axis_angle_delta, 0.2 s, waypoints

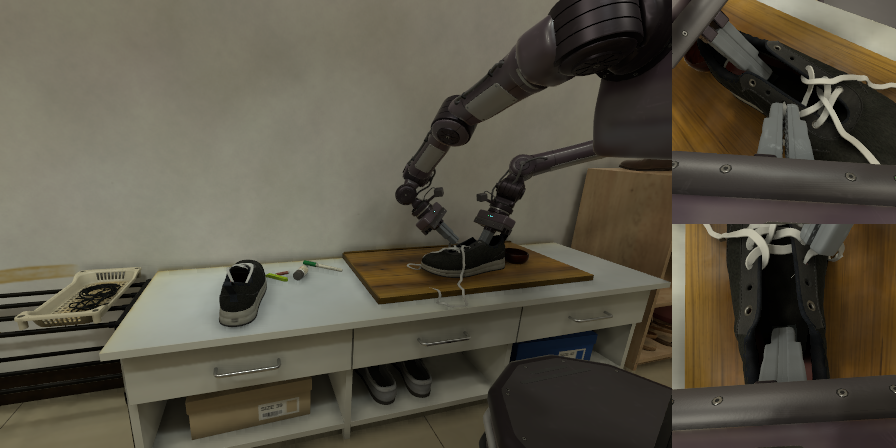R 492 9 484, -5 44 -90, 99 10 0, 0. L 520 90 512, -41 -65 -64, -58 73 -36, 3. Base. Camera -331 704 808, 94 -25 -25, -25 -97 2

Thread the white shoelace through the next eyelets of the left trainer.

right position: 0.1 0.0 -0.1; rotation: 0.47 0.30 0.83 0.3; gripper: 0.0
left position: 0.0 -0.2 0.2; rotation: 0.83 0.46 0.32 14.6; gripper: 0.4
base: 0.0 0.0 0.0
